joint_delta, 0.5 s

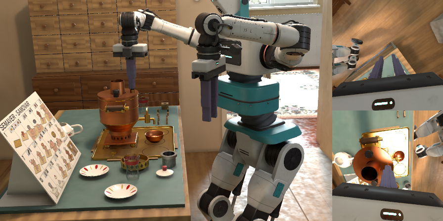R joints 116 35 -101 91 -69 94 11, 480 -167 259, 1 0 -100, -70 72 -1, 0. L joints 120 50 -110 62 105 -102 -50, 528 434 287, 1 0 -100, 87 50 1, 31. Torso joints 331. Base. Camera 1265 1472 675, -48 -83 -28, -86 51 -4

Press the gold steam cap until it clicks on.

R502497502491506511496500 L501499500499500498500500 T499
